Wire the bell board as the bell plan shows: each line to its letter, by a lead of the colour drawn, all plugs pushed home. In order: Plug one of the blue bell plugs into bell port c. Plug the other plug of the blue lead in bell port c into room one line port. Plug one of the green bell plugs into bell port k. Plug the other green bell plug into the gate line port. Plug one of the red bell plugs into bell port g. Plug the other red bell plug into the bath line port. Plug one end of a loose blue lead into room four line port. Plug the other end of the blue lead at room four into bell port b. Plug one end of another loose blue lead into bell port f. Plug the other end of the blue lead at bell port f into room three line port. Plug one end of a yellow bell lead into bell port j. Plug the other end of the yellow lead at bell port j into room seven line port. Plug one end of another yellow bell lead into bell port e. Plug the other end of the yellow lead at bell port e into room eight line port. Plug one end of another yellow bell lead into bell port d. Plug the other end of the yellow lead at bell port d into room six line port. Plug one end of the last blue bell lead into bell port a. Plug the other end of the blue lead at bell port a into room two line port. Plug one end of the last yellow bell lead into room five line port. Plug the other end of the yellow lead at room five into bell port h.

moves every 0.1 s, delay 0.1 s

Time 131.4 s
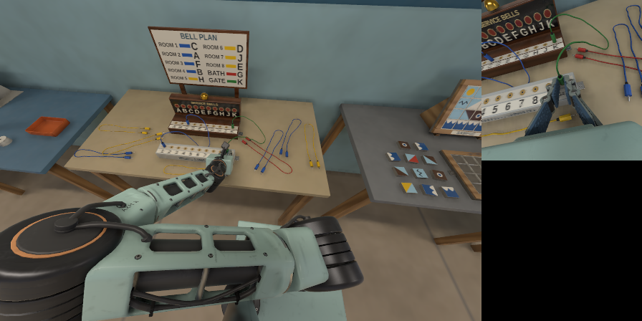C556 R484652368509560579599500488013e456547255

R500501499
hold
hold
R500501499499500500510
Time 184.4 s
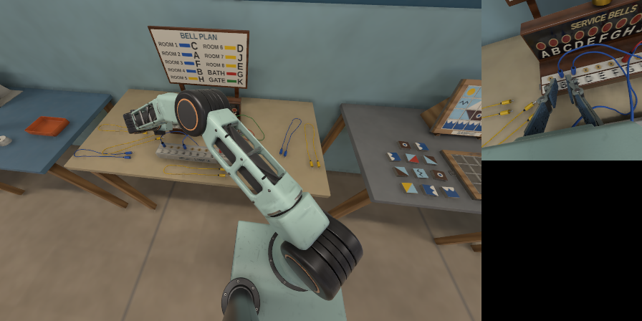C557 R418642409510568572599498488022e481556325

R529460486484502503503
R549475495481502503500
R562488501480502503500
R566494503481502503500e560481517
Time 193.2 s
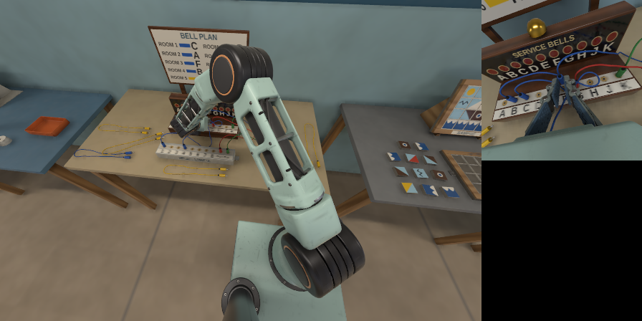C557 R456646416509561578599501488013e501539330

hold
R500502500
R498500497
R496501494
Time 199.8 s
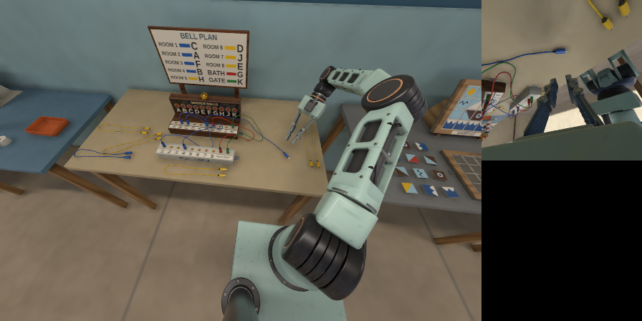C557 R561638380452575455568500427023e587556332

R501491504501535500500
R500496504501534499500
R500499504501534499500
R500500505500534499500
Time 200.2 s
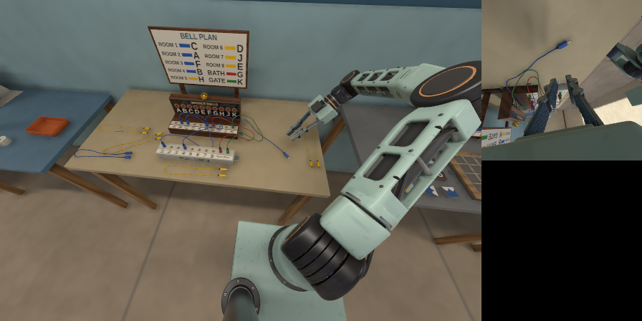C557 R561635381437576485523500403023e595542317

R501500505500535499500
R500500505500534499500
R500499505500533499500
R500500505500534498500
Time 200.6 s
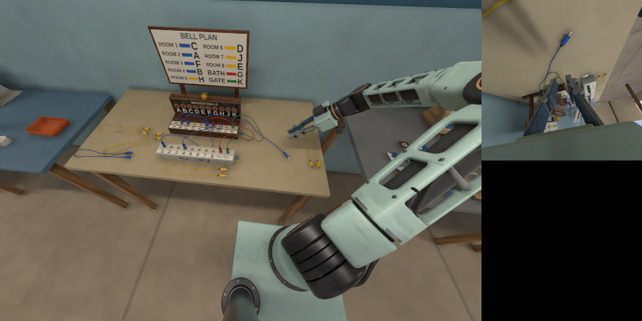C557 R561635384439577518472500404023e597530303

R500500505499534498500
R500500505499534499500
R500500506499534499500
R500501505499534499500
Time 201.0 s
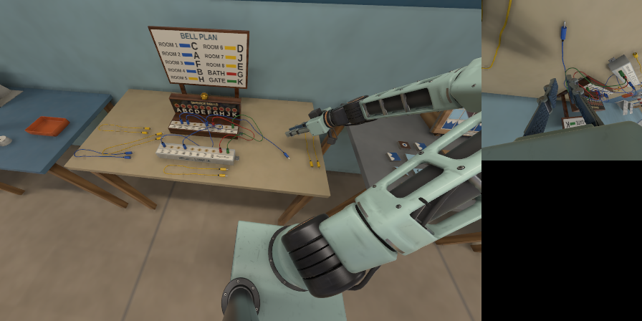C557 R561635386457579545427500431023e592519293

R499500505499533499500
R500500505498534499500
R500500505498534499500
R500501504499534499500
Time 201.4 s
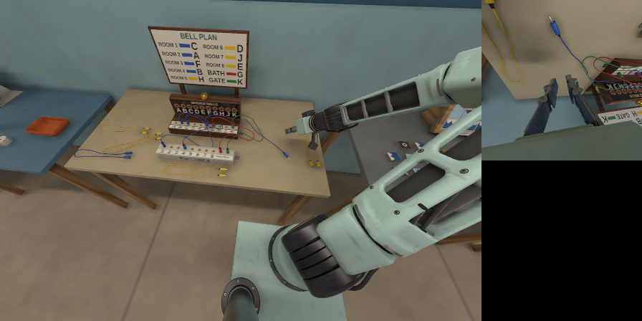C557 R561635388486580558403500477023e584513291

R500501503499533500500e482497516
R499500502499533500500
R499500501500534499500
R499500500500535499500e483506526
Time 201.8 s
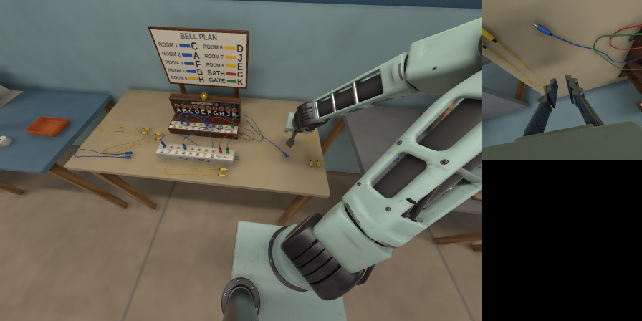C557 R561635389515581557404499527023e576511298

R500501499500534500500
R500501497500534500500
R499500496500534499500
R498500496500534498500e486517531
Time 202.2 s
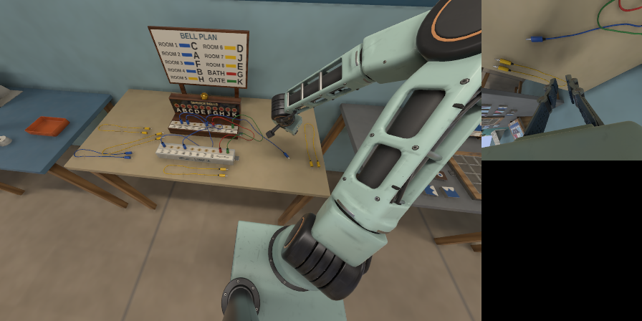C557 R561635388542581542430499572023e569514309

R498501495501533498500e487520530
R498501493501534498500e486520528
R498500492500534498500
R498501492500534497500
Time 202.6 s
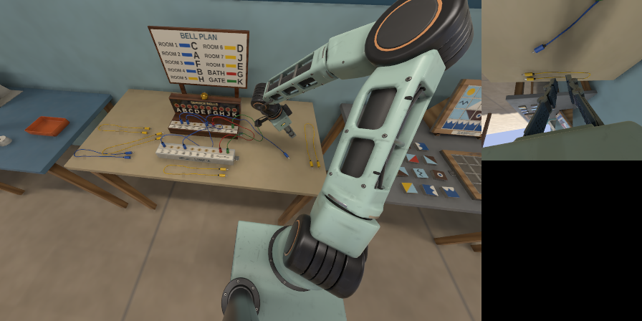C557 R559635385559579516475499597023e562522322

R499501491500534497500
R499501492500533497500
R499501492499534498500
R499502492499534498500
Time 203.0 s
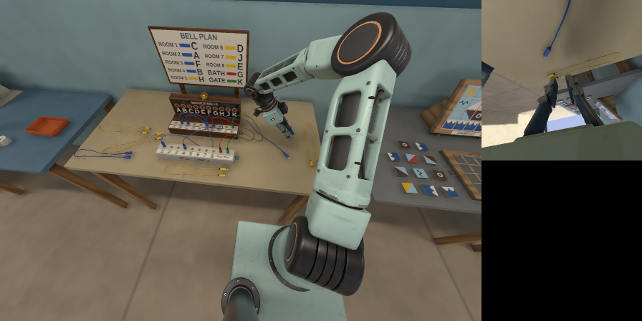C557 R559636381562577484526500597023e557531332

R500504492499533497500
R500507492499532498500
R500514494498529498500
R500519496498525499500
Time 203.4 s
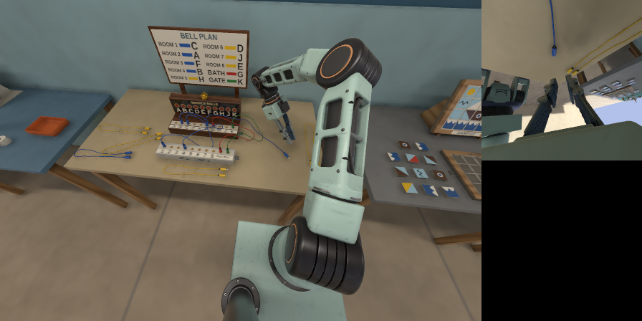C557 R558638378548575454569500572023e556542339

R500522499499519499500
R501520500500514499500
R500512500500508499500
R500504500
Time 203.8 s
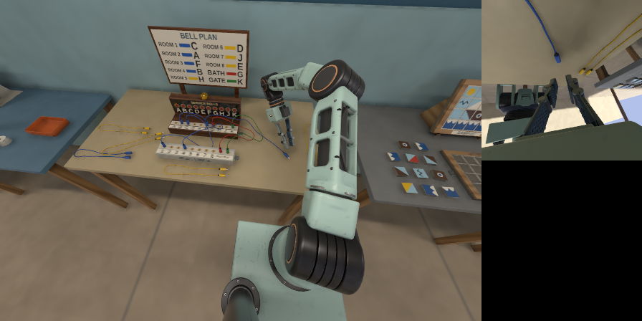C557 R558647377535573441586500551023e557554344

hold
hold
R500500500
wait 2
R501507500
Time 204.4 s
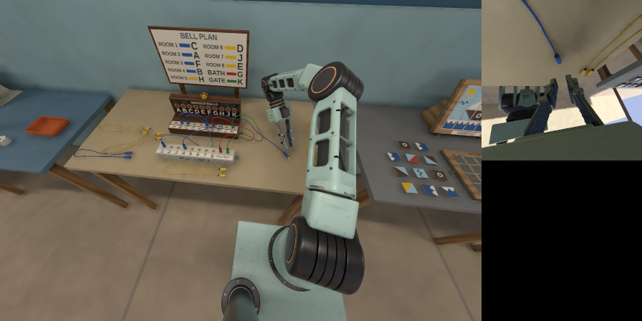C557 R558647377534573441587499550023e557555344

R501516499500499501500
R502523499
R502524499500499500500
R501521500
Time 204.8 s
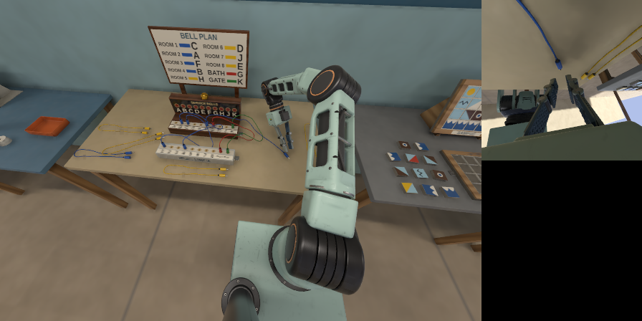C557 R559653377534573441586500551023e558558345

R500517500
R500514500
R500512500
R500507500
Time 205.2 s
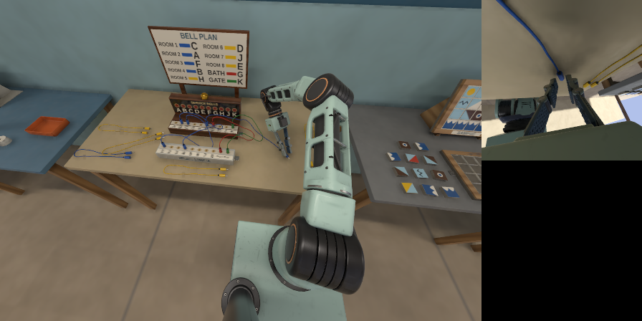C557 R559661377535573441586500551023e557564347

hold
hold
R500500500500500500477
hold
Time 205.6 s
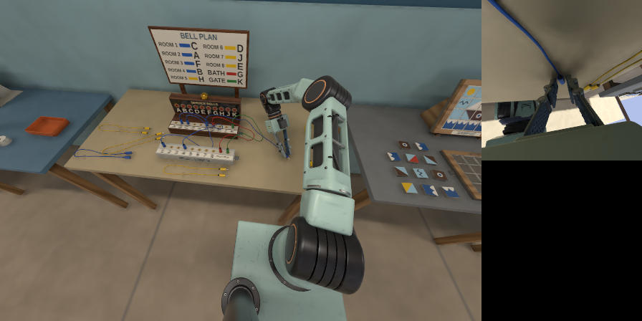C557 R559663377535573442586500551023e557565347

hold
hold
hold
hold
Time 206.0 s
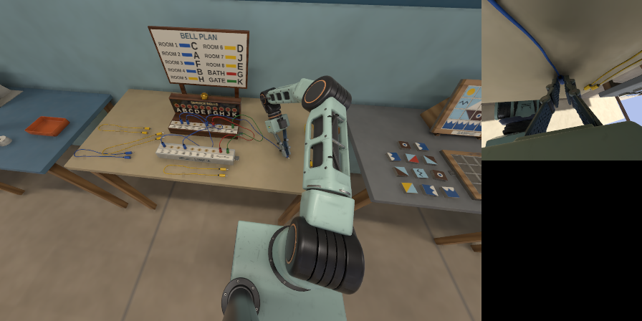C557 R559663377535573442586500551013e557565347

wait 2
R500489500
R499476500
R496459500501500501500
R492447500502501501500
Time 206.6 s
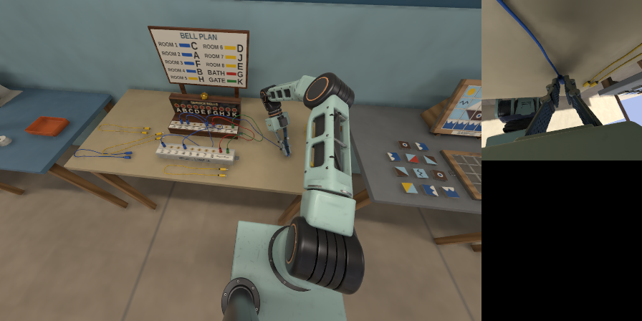C557 R559658377535573442586500551013e557561346

R489441500503501502500
R488440500503501502500
R487439500503502502500
R487438500502502502500
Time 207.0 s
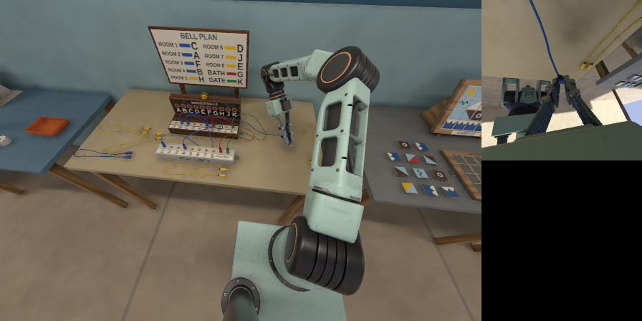C557 R555634377533577446586499551013e558544339

R487439500502501502500
R486440500503502502500
R481441500505502503500
R474447501508503504500
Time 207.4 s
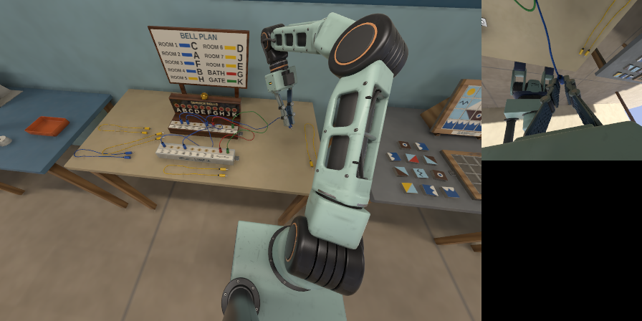C557 R548606377529581449587500549013e556531331

R459464503512504507500
R446482504517506509500
R439498505520507510500
R437507505521507510500e502480477
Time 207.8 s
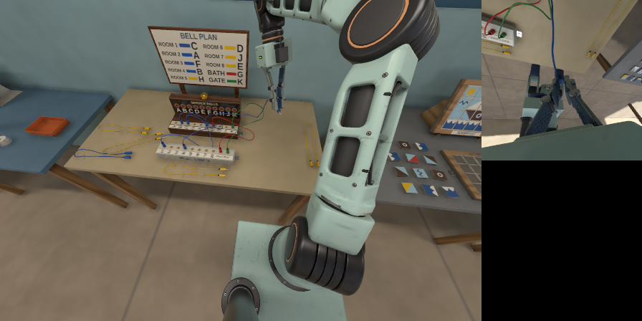C557 R532590378518591464590499543013e552520322

R437511506522506510500e510488483
R437511506522506510500e506488482
R436511506523507510500e494485480
R435511506523507509500
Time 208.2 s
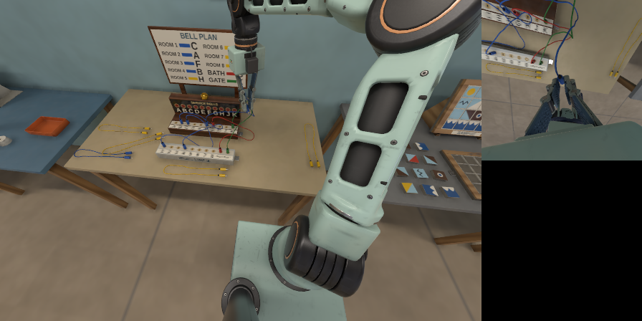C557 R504594380503600494594499534013e552513314

R436512505523507508500
R436513505523507507500
R436513503523507506500
R435513501522507505500
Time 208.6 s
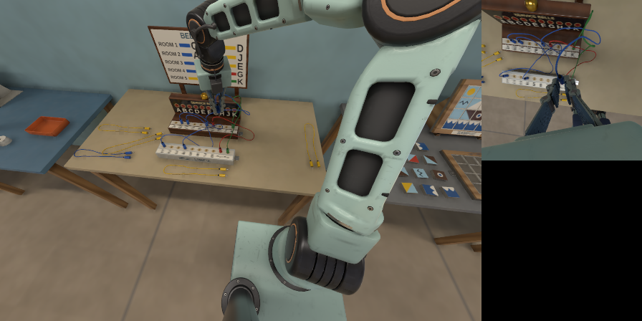C557 R476599383494596528597499523013e542507307

R435512498522508505500
R434512493521509504500
R435512484518511503500
R440514478516512502500
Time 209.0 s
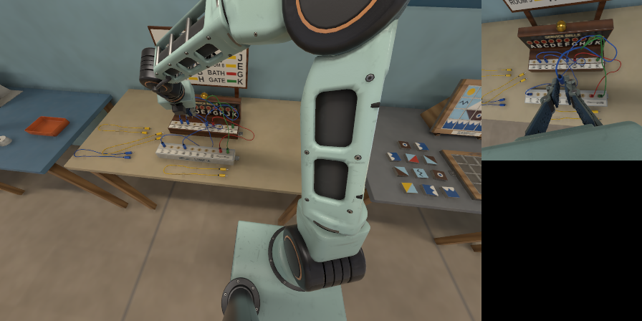C557 R448604382494582557599499511013e521508305

R450523476512512500500
R461535478509511500500
R477544486506507500500
R490547493503503500500
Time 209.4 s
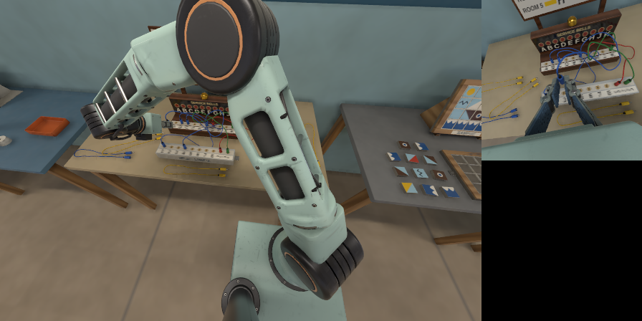C557 R426614372506571571600500492013e496520308

R497549497501501501500
R499548500501501500500
R500539505
R501528512
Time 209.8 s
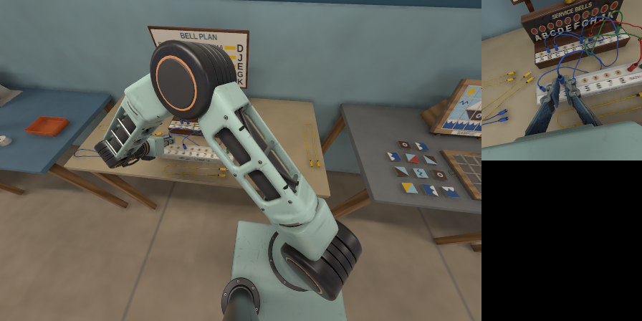C557 R423635370509568573599500488013e484532311

R503519516
R503512517
R501506511
R500501503
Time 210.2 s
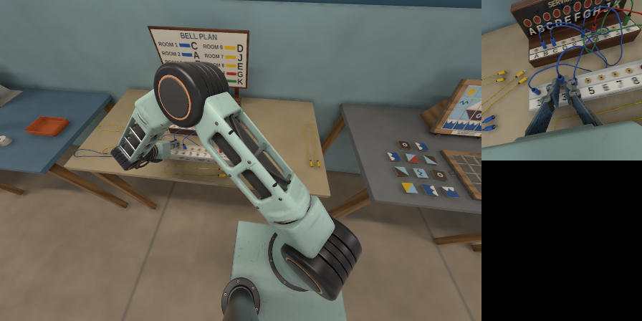C557 R424644377509568573599500488013e482538315

hold
hold
hold
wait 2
R497503495501500500500
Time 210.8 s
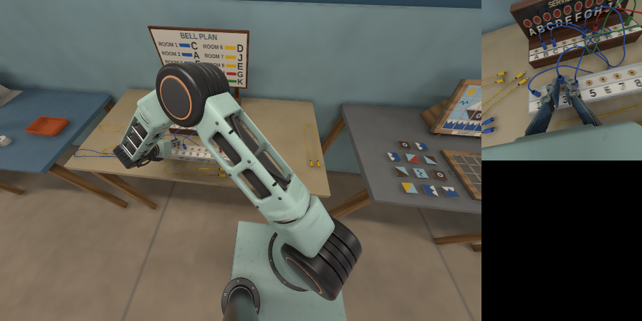C557 R424644378509568573599500488013e482539315

R495506492
R497506494501500500500
R500504498
R500503500
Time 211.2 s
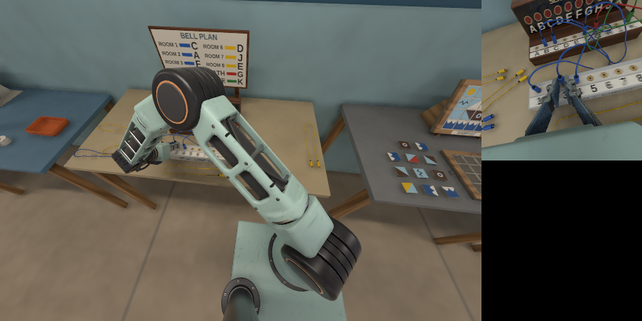C557 R423646375509567574599500488013e480540314

R499504501
R499504502
R500504502
R500504500
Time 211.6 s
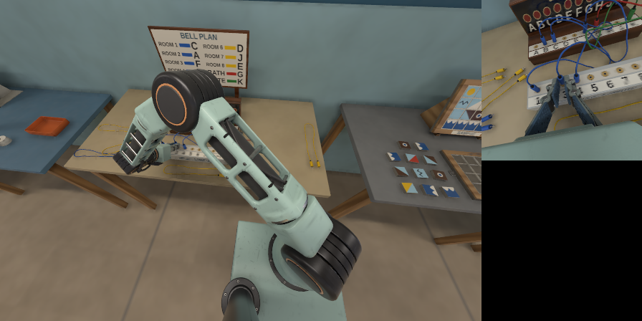C557 R423648376509567574599500488013e480541315

R500504499
hold
hold
hold
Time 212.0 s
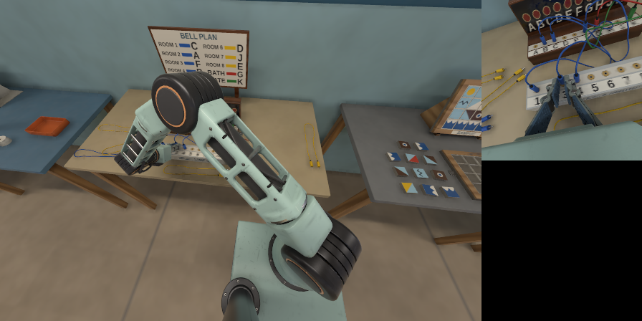C557 R423649376509566574599500488013e479542315

R500505499
R500509499
R500512498
R500512498
hold
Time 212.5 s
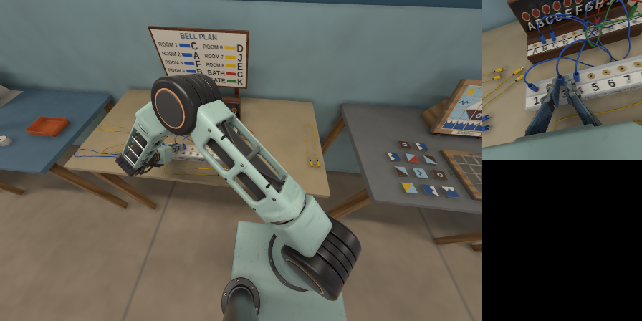C556 R422650376509566575599500488013e478543315

hold
R500505499
R500503499
R500502499
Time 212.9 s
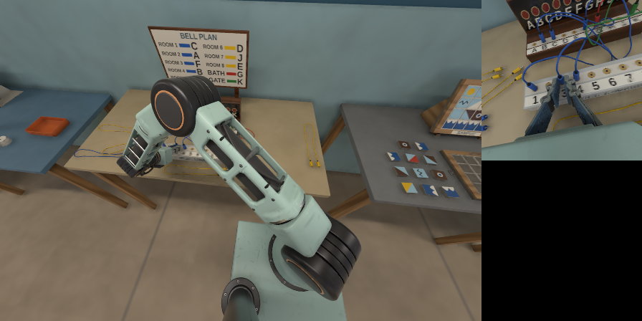C556 R422652376509566575599500488013e478544315

hold
hold
R500502499499500500510
hold
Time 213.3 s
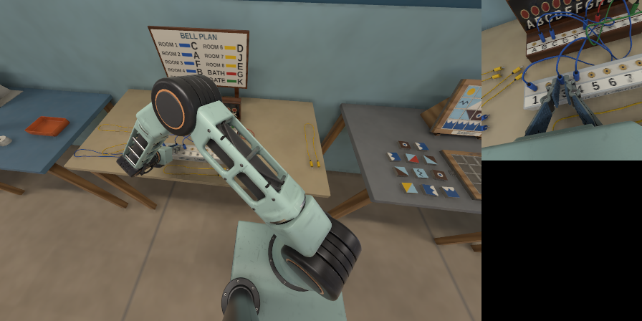C557 R423651376509566574599500488013e478544315

hold
hold
R499498496
R498491488
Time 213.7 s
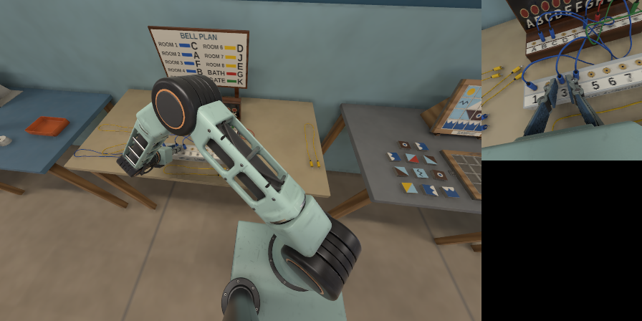C557 R423652375509567574599500488023e478544315

R497480480
R497471474
R502463475498500500500
R510456481494500500500
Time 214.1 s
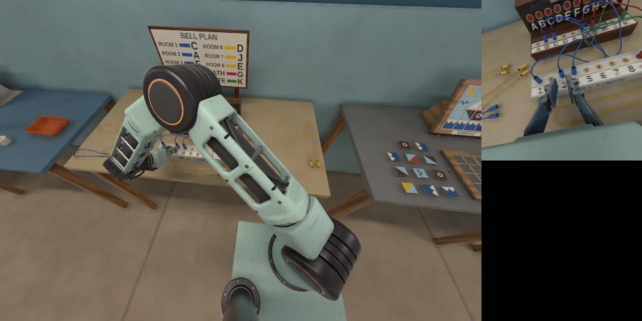C557 R422642366508567574599500489023e480537311

R526460495491499501500
R546474511488498501500
R559487519485498501500
R563494519485498501500
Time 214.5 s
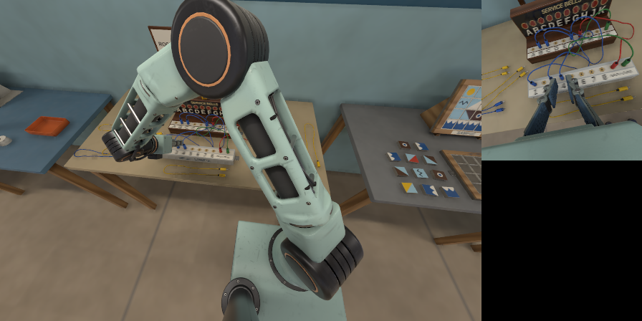C557 R436628366505577563600500491023e496521309

R565497515485498501500
R566500511484499501500
R566501508484499500500
R566501505484499500500
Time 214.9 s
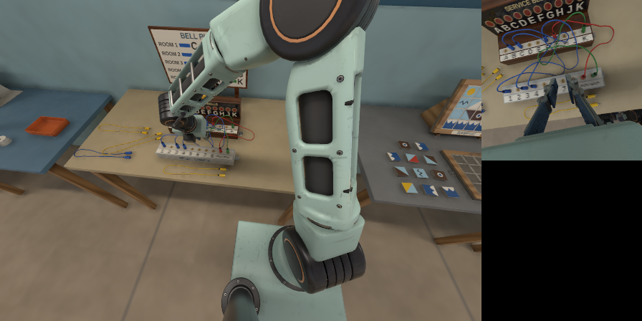C557 R464627371502590544600501494023e520510309

R564502501483500501500
R564504499483500501500
R565504498484499500500
R566505496483500500500
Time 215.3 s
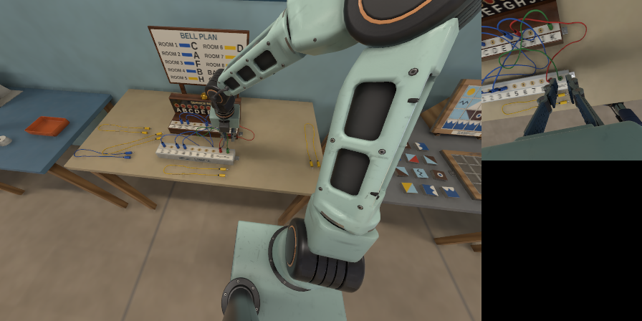C557 R493628371500598522600501495023e541507308

R564505496483500500500
R565506495483500500500
R565505495484500500500
R564505495484499500500
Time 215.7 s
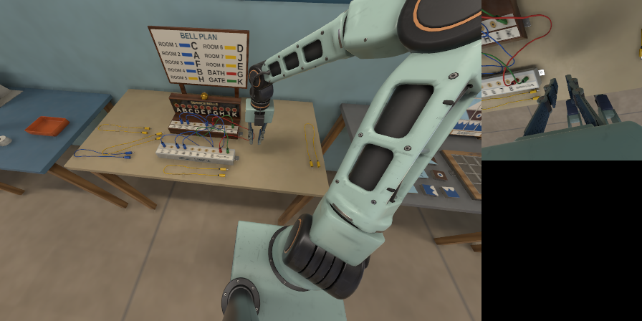C557 R521630369499600497600501495023e559511309

R565506495483499500500e536523511
R563507495484500500500
R566507495484500500500
R565506495484500500500
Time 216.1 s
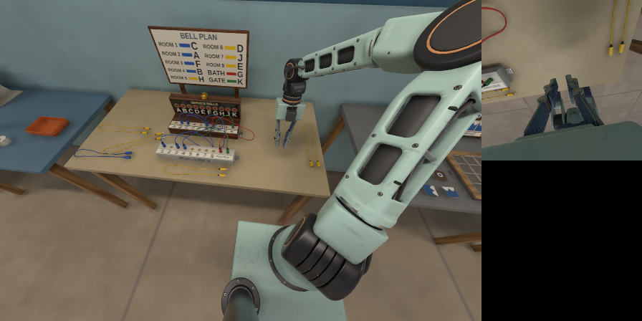C557 R549632367498596473600501496023e575520313

R564507495483500499500
R564508495483499499500
R558514496483499500500
R548522496483499499500
